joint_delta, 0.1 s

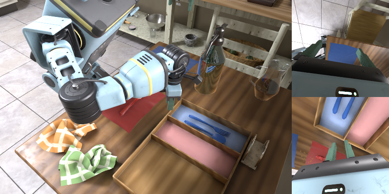R joints 129 44 -88 105 94 -94 34, 517 -211 845, 0 0 -100, 45 -89 0, 26. L joints 150 76 -83 124 -66 112 -52, 370 362 981, 0 0 -100, 97 -26 -1, 110. Torso joints 279. Base. Camera 657 -763 1446, -28 65 -71, 92 39 0

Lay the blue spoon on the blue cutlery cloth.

R503477496432498500535500 L501499501499501501501500 B500500500
